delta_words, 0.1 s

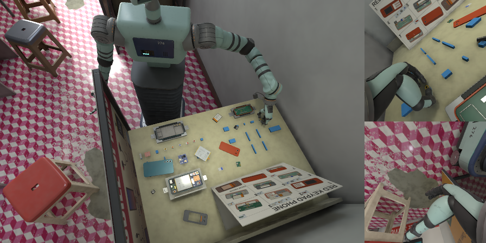R -592 1291 624, -54 27 -80, 50 87 -5, 81, tips 13 -10 103, 18 89 104, 3 90 105. L 508 933 452, -13 99 -4, -29 0 96, 8, tips 15 -25 90, 15 -54 92, 5 -37 62. Base. Camera 1759, 5 91 42, 100 -6 0

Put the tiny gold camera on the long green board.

L right 0 close 7t500495500i501505500m500499500 B500500500
